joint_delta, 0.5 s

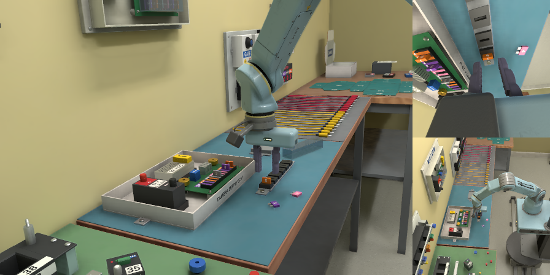R joints -41 46 -39 114 38 43 49, 512 106 47, 0 0 -100, -100 0 0, 28. Torso joints 517. Base. Camera 230 855 342, 47 -84 -27, -88 -47 -6

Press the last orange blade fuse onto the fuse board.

R512521519507543472499500
